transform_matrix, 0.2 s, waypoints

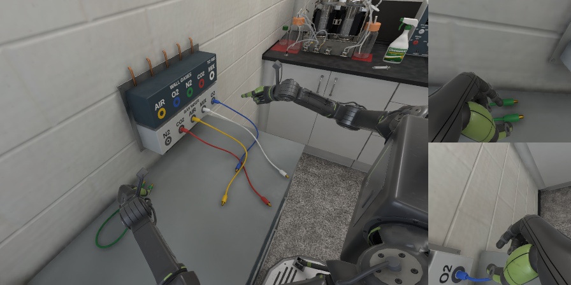R 615 -340 193, 88 31 -36, 18 -91 -37, 17, tips 15 25 124, 15 69 125, 6 44 74, -10 40 66, -21 39 60. L 702 224 57, 24 -67 -71, -94 -34 0, 16, tips 15 -25 125, 15 -68 126, 6 -44 74, -10 -40 66, -22 -39 60. Base. Camera 191 441 694, 47 -59 -66, -80 -59 -4
right matrix: 0.444 0.175 0.879 0.615 -0.260 -0.913 0.314 -0.340 0.857 -0.368 -0.360 0.193; gripper: 0.017; thumb: 0.015 0.025 0.124; index: 0.015 0.069 0.125; middle: 0.006 0.044 0.074; ring: -0.010 0.040 0.066; little: -0.021 0.039 0.060
left matrix: 0.236 -0.941 0.241 0.702 -0.666 -0.337 -0.665 0.224 0.708 -0.004 -0.707 0.057; gripper: 0.016; thumb: 0.015 -0.025 0.125; index: 0.015 -0.068 0.126; middle: 0.006 -0.044 0.074; ring: -0.010 -0.040 0.066; little: -0.022 -0.039 0.060
base: 0.000 0.000 0.000

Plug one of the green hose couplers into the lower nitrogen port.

right matrix: 0.445 0.180 0.877 0.615 -0.257 -0.913 0.317 -0.340 0.858 -0.366 -0.360 0.193; middle: 0.006 0.043 0.074
left matrix: 0.239 -0.940 0.243 0.702 -0.665 -0.340 -0.665 0.224 0.708 -0.003 -0.706 0.056; index: 0.015 -0.069 0.126; middle: 0.006 -0.044 0.075; ring: -0.010 -0.040 0.065; little: -0.021 -0.039 0.059
base: 0.000 0.000 0.001
